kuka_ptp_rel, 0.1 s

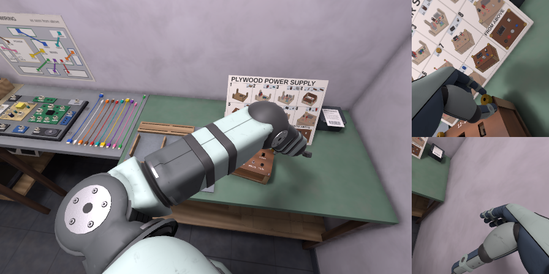R joints 166 -1 -85 100 -79 -37 -11, 332 -454 549, 0 0 -100, 100 0 0, 81, tips 13 -10 103, 18 89 104, 3 90 105, -11 90 102. L joints 99 -13 6 63 30 -7 35, 638 158 96, 0 0 -100, -84 -54 0, 12, tips 14 -22 104, 13 -55 106, 5 -38 57, -9 -35 50. Torso joints 839. Base. Head 43 52. Camera 109 50 765, 45 42 -79, 69 -73 0

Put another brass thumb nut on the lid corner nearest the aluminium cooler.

L: GRIP(0.0)
L: SET_thumb({thumb_x 0.2, thumb_y -6.1, thumb_z -0.9})
L: SET_index({index_x 0.8, index_y 5.3, index_z -1.9})
